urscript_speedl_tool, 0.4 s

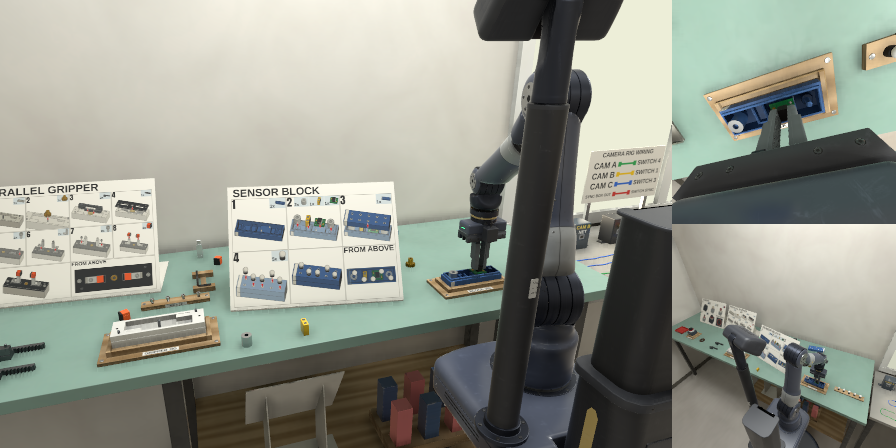R 369 528 1125, 0 100 -1, 96 0 29, 13. Base. Camera 586, 0 35 94, 100 1 0

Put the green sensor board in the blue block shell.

speedl(in_tool([0.000, 0.001, 0.010, 0.00, 0.00, 0.00]), a=5)
rq_move(254)
set_base([0.000, 0.000, 0.000])
